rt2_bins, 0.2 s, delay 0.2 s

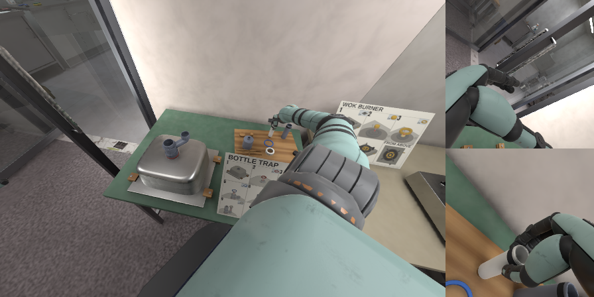R 303 -774 98, 0 -1 -100, 61 -79 0, 18, tips 12 23 104, 18 54 105, 4 53 105. L 480 148 432, 43 -90 10, -88 -39 27, 81, tips 13 10 103, 18 -89 104, 3 -89 105. Base. Head -46 49. Camera 72 -58 709, 42 -47 -78, -72 -70 4

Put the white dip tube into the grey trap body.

0 128 128 141 128 128 128 245 128 128 128 128 128 128 128 128 128 128 128 128 128 128 128 0 128 128 128 128 128 128 128 128 128 128 128 128 128 128
